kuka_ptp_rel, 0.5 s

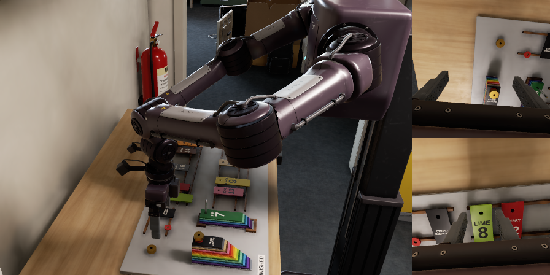R joints 63 -7 -106 25 -61 -2 125, 547 -30 789, 0 0 -100, 2 -100 0, 48. L joints 76 53 -96 95 -73 -10 133, 466 266 935, 0 0 -100, 2 -100 0, 110. Torso joints 851. Base. Camera 262 1047 1632, 11 -86 -50, -99 -14 3

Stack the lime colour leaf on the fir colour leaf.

R: PTP_REL {A1 -2.98, A2 -8.12, A3 -12.16, A4 -13.96, A5 3.44, A6 12.22, A7 1.16}
L: PTP_REL {A1 0.02, A2 -0.13, A3 0.01, A4 -0.07, A5 -0.07, A6 0.00, A7 0.07}
